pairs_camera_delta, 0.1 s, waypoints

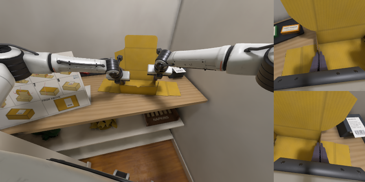R 131 -88 645, 5 19 98, 100 6 -7, 2. L -98 -64 664, 5 16 99, 100 6 -6, 3. Base. Head 13 45. Camera 1297, 0 -71 -71

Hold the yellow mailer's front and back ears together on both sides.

R: position x=-1 y=+18 z=+8 rotation rx=+2.9 ry=-0.1 rz=-0.3 grip=-1 | L: position x=-1 y=+9 z=+9 rotation rx=-1.1 ry=+0.3 rz=+0.4 grip=+1 | base forward=+0 left=+0 turn_left=+0.0 | head pan=-0.3 tilt=-0.1
